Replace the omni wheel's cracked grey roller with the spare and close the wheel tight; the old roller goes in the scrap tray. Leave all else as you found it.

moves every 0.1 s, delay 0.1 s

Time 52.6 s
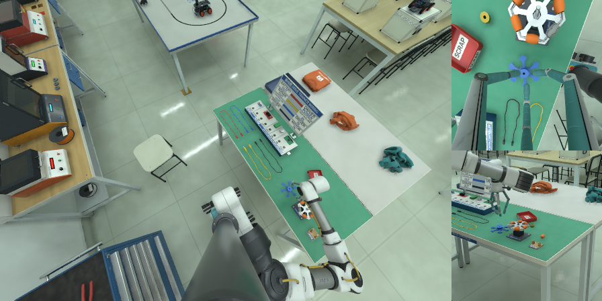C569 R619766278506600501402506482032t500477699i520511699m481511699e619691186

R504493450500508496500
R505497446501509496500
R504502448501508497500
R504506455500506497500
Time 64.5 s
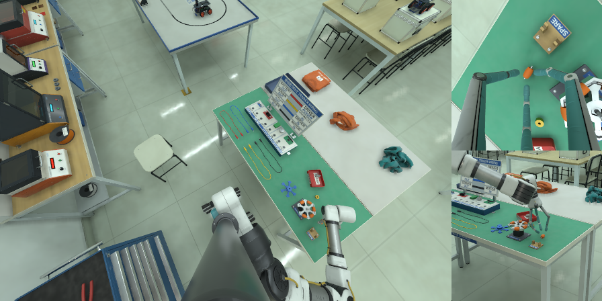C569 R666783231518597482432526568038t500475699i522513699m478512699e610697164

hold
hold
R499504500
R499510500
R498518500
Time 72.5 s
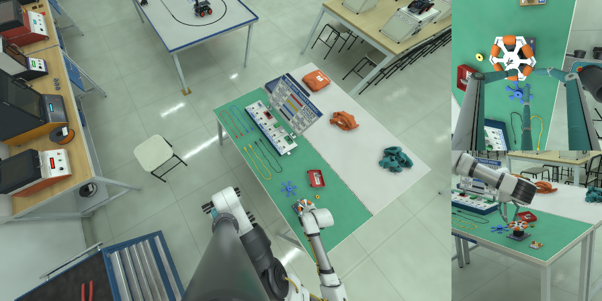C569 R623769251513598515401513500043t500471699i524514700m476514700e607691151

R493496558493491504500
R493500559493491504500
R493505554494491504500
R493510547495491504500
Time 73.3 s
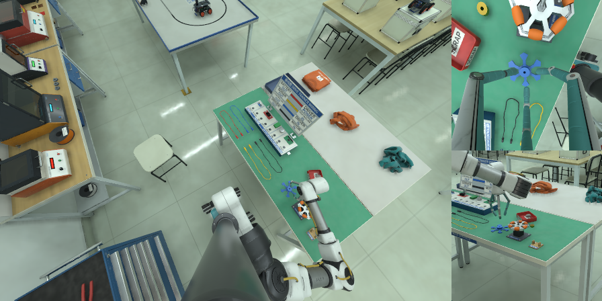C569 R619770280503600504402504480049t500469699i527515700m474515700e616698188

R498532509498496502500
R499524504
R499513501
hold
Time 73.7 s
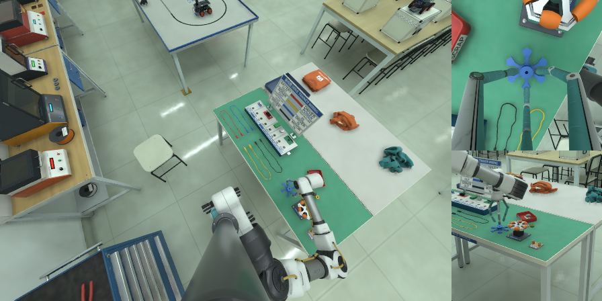C569 R618782285499600500404499473049t500469699i527515700m474515700e614702194

hold
hold
hold
R498504501
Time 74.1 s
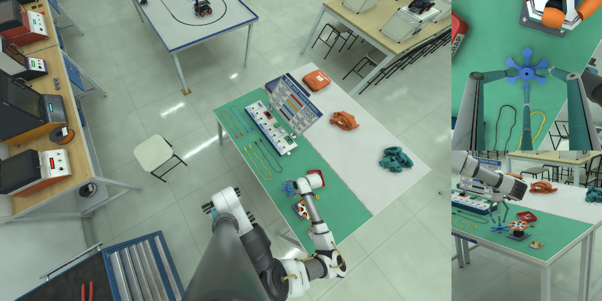C569 R618784285500600500404500473049t500469699i527515700m474515700e614703194

R499509501
R498515501
R499517500t500503500i498499500m503499500
R498516500i496498499m504498499
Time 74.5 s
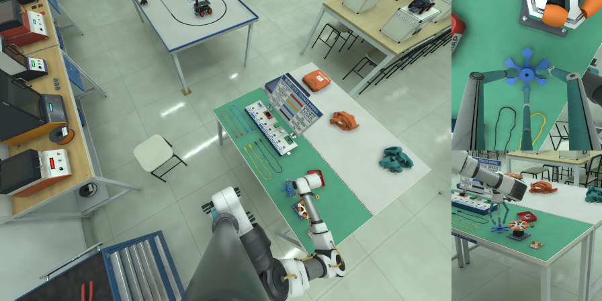C569 R618787285500600500404500473049t500469699i527515700m474515700e613704195

R499512500t500510498i487493497m513493497
Rt500501500i498499500m502499500
R499502501i502501501m497501501
Ri505503502m494503502
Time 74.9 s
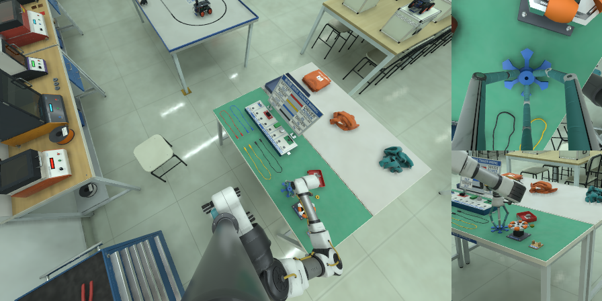C569 R618791285500600500404500473033t500476698i519511698m481511698e612705195

Rt500502501i499499501m501499501
Rt500508500i492495500m509495500
Rt500512500i489493500m511494500
Rt500504499i498499499m501499499
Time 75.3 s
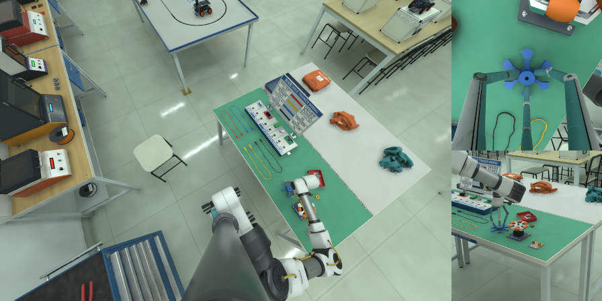C569 R618792285500600500404500473038t500474700i522513700m478513700e612706195

Rt500507497i489494496m510494496
Rt500515494i480488491m519489491
Rt500520493i473484489m526485489
Rm525487490
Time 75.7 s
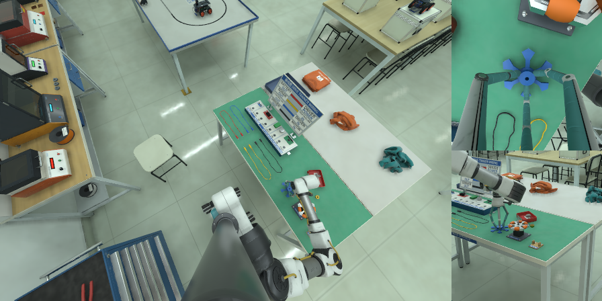C569 R618792285500600500404500473030t500478699i519512700m482510699e612706195

Rt500518494m525487490
Ri476484489
Rt500511497i483488494m518492494
hold
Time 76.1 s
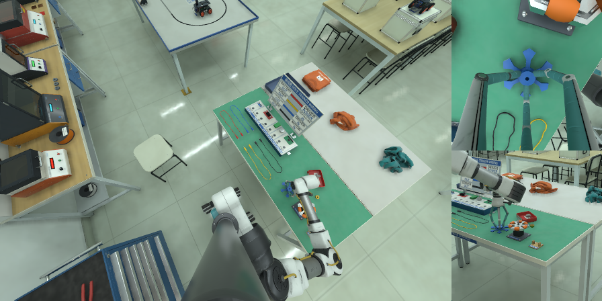C569 R618792285500600500404500473028t500480698i518511699m483509699e612706195

Ri482488493
R499497500t500512496m518492494
R499492500
R499484500500499500500t500513496i481487492m519492493
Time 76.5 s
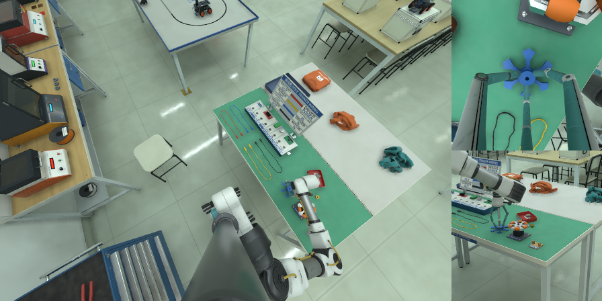C569 R618792285500600500404500473029t500479699i518511699m483510699e612706195

R499474501i480487492m520492493
R499464501500497500500t500514496
R499454500500496500500t500515495i478486491m521490492
R500451497500494500500t500517495i475484490m524489491
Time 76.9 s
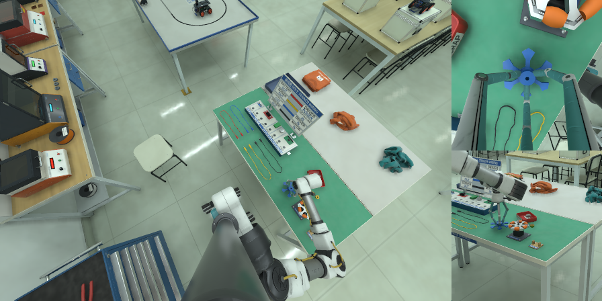C569 R618783285500600500404500471029t500479698i519511699m483510699e614703194

R502451493500493500500t500518494i474484489m525488490
R505457487500492500500
R508463482500492500500
R512470475499492500500
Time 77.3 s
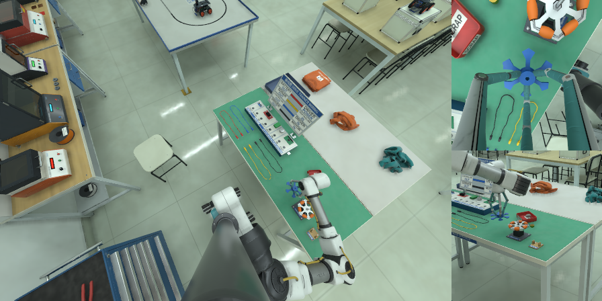C569 R619768283500600501407500464028t500480698i519511699m483510699e617696191

R515477469499492500500
R519484462499491500500
R522490456500490500500
R524495451500490500500
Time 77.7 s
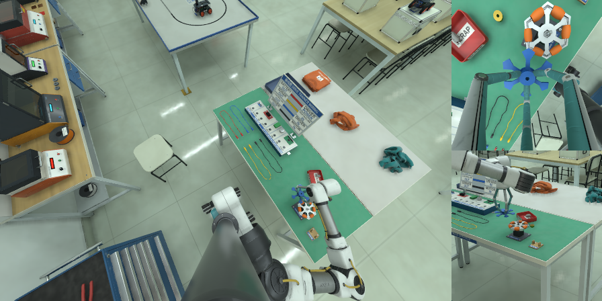C569 R624761274500600500410500456028t500480698i519511699m483510699e619690182

R525498448500490500500
R524500451500491500500
R520502459500493500500
R514505471
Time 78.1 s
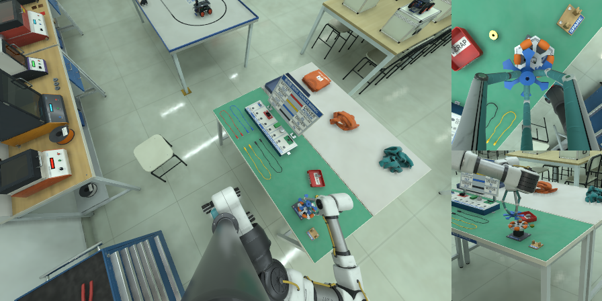C569 R633760258500600500416500446028t500480698i519511699m483510699e617686167

R507508484499498500500t500517495m526489490
R502507494
hold
R499501501
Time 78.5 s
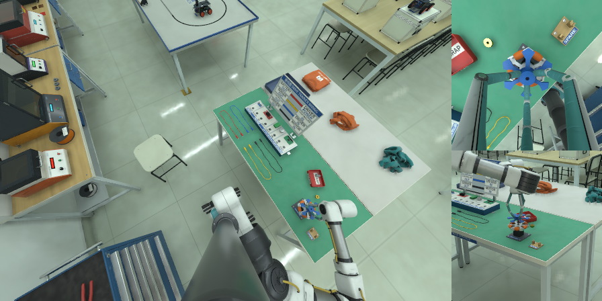C569 R637763250500600500418500443028t500480698i519511699m483510699e615684162

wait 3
R498499501
R499500501499502501500
R499502501498503501500
R499503501
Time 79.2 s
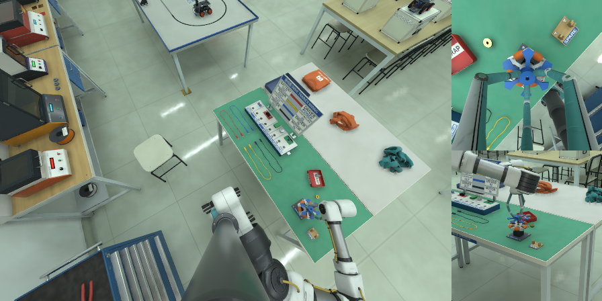C569 R637764251499600500418499443028t500480698i519511699m483510699e615685162

R499505501
R498505500
R498506500
R499506500
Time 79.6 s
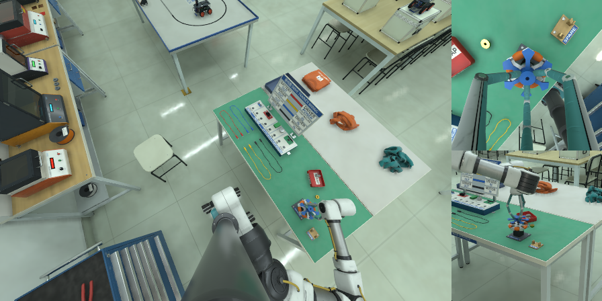C569 R637765250499600498416498445028t500480698i519511699m483510699e615686163

R499506501
R499505501500500500500
R499505501
R499505501i473485488m526490490
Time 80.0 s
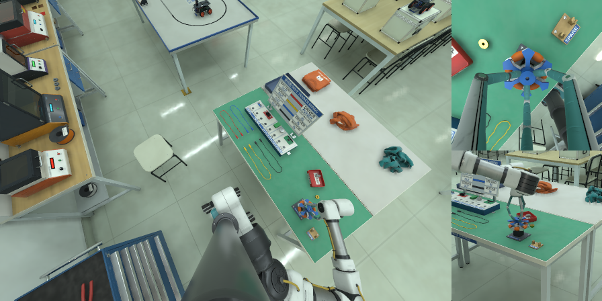C569 R637768250498600498416498445028t500480698i519511699m483510699e615687164

R499506500
R499506500
R498506500
R498505500
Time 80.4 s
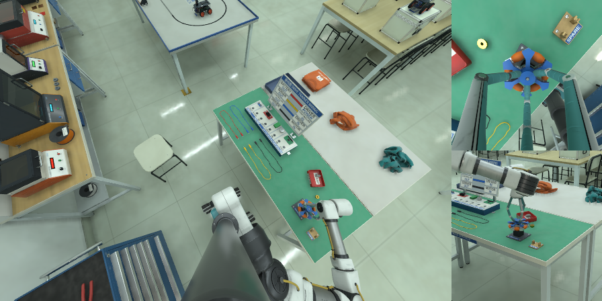C569 R637770250498600498416498445028t500480698i519511699m484511699e615688164

R498505500
R499505500
R499505501
hold
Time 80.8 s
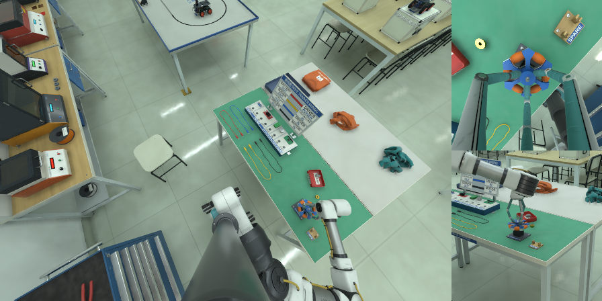C569 R637772250498600498416498445028t500480698i519511699m484511699e614688164

hold
hold
Rt501516495i472485488m525489490
Rt500511497i480489493m518492494
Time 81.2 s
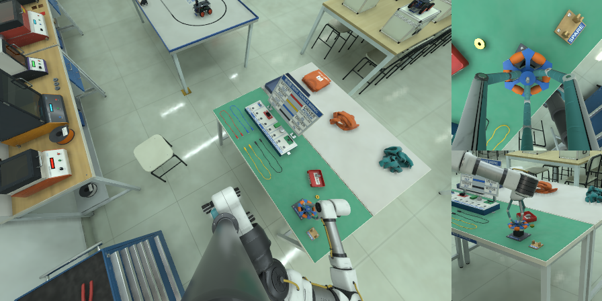C569 R637773251498600498416498445030t500479698i520512699m483511699e615689164

Rt500503499i494497498m505498498
Rt500499500i501500500m499500500
Rt500499500i501501500m499501500
Rt500498500i501501500m499501500
Rt500498500i502501500m498501500
Rt500497500i502501500m498501500
Ri502501500m498502500
R498498500i502501500
R498494500t500498500m498501500
R499489500m499500500
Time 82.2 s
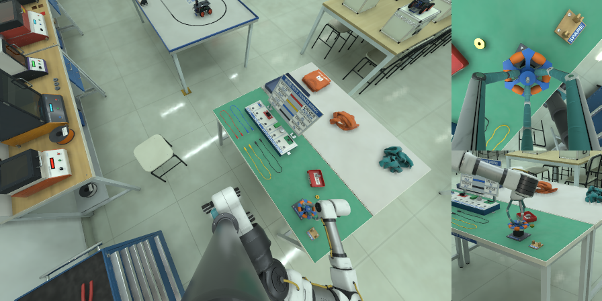C569 R637773250498600498416498445038t500475698i523514699m480514699e614689164

R500481501m498500500
R501475502500499500500t500499501m498500501
R506472505e506486502
R513474510500497500500t500499501
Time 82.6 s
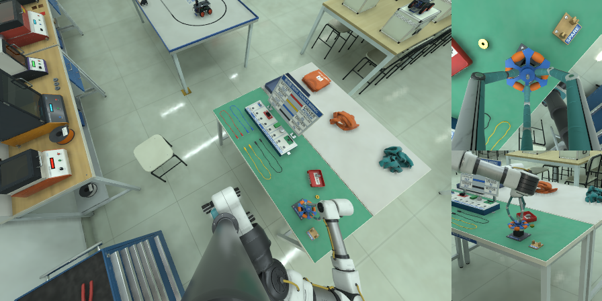C569 R637768251498600498417498445041t500474699i524514699m478514699e615687164

R525481518500496500500m499500500
R535490525500494500500
R543496530501493500500
R545499531501492499500
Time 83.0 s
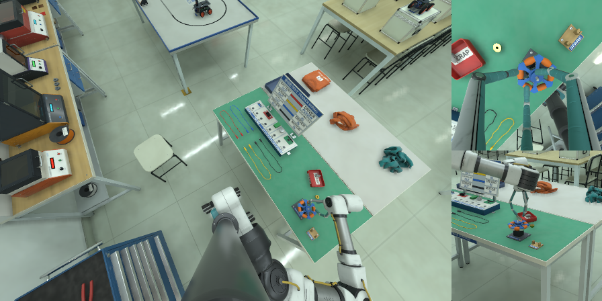C569 R644762255498600498419497442042t500473699i524514699m477514699e618684170

R542504529501492499500
R537508526501493498500
R531516522501494499500
R526523518501494498500
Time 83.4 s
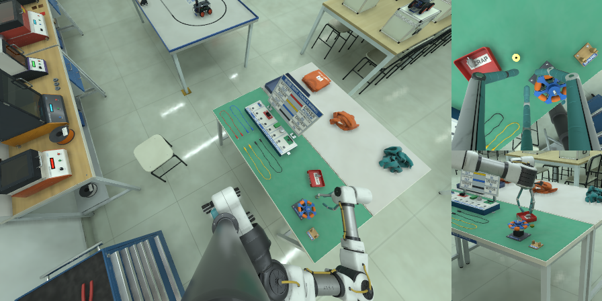C569 R660764266498600499425498434042t500473699i524514699m476514699e621684182

R520531514501494498500
R514536510501494498500
R508539506501495499500
R503538504501496499500
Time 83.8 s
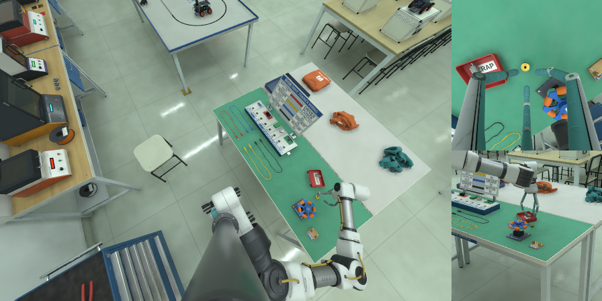C569 R667775270499600500429499429042t500473699i524514699m476514699e621687191

R500531502
R499521501500498499500
hold
R499503500
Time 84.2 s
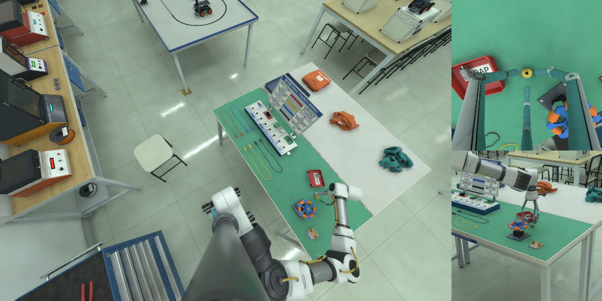C569 R667785271500600500432500427042t500473699i524514699m476514699e619692195

hold
hold
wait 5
R498503501
R498508500
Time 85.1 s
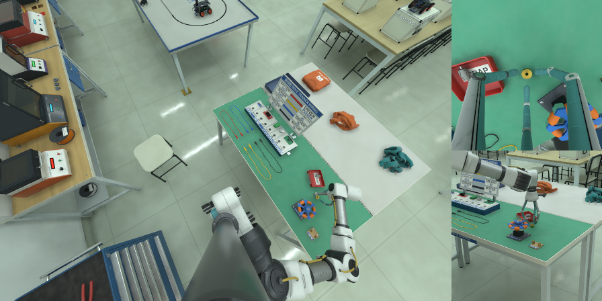C569 R668786271500600500432500427042t500473699i524514699m476514699e619693195

R498514500
R499517500t500502500i499499500m502499500
R499515500i498499500
R499511500t500507498i491495498m509494497
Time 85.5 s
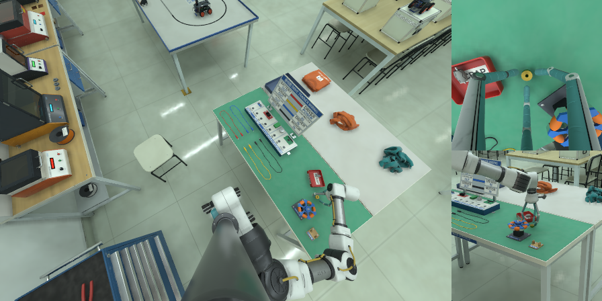C569 R667790271500600500432500427041t500473699i524514699m477514699e618694196

R499505500t500502500i498499500m502499500
Rt500505499i495497499m506496499
Rt500498502i503501502m497502502
R498499501t500500501i500500501m500500501
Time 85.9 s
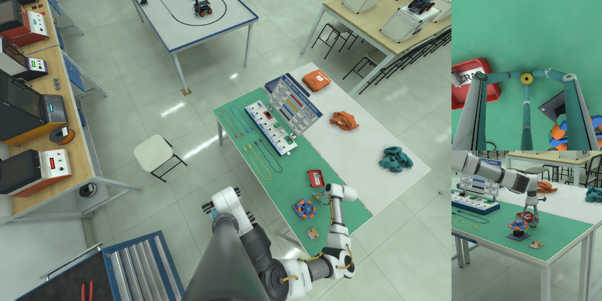C569 R668793271500600500432500427030t500478699i519511698m482510699e617696197

Rt500505501i496498501m502499501
Rt500505500i491495500
Rt500505500i496498500m504497500
Rt500501500i499499500m501499500
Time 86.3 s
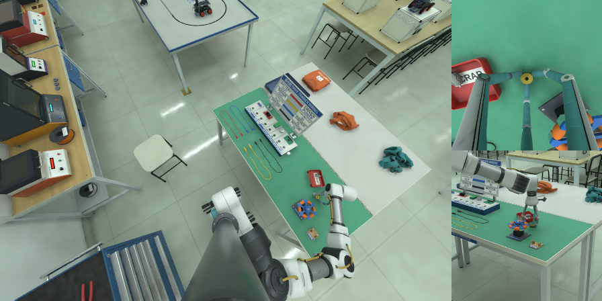C569 R668793271500600500432500427026t500481700i517510700m483510700e617696197

Rt500508498i493495497m509495497
Rt500514495i484491494m516491494
Ri485491494
Rt500512496m514491495
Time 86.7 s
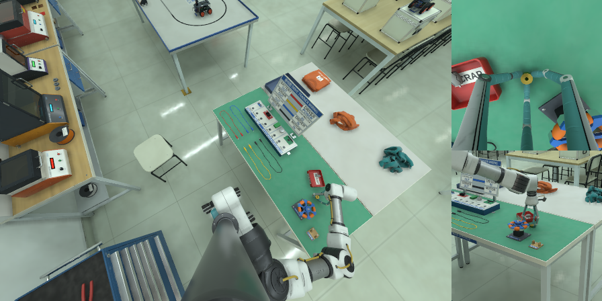C569 R668793271500600500432500427022t500483699i515509700m485509699e617696197

Ri486490494m514490494
hold
hold
R499493500
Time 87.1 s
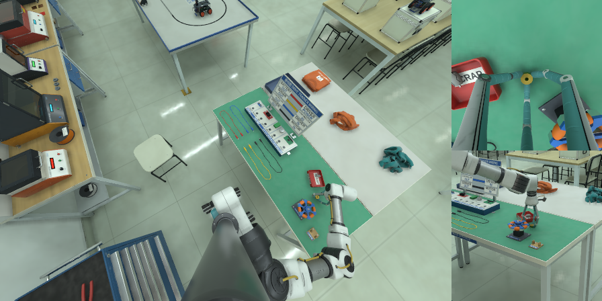C569 R667793271500600500432500427021t500483699i514509699m485509699e617696197

R499486500
R499473500500499500500e506486493
R499461500500498500500
R497451499500496500500
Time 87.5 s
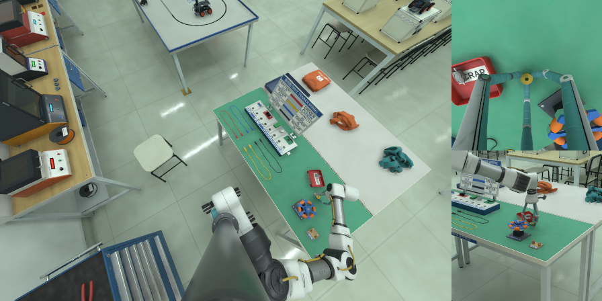C569 R667788271500600500432500426021t500483699i514509699m485509699e618694196

R494448498500494500500
R490450494500493500500
R485455491500493500500t500513496i484488494m515489494
R477463485500493500500t500515495i482487492m517488492
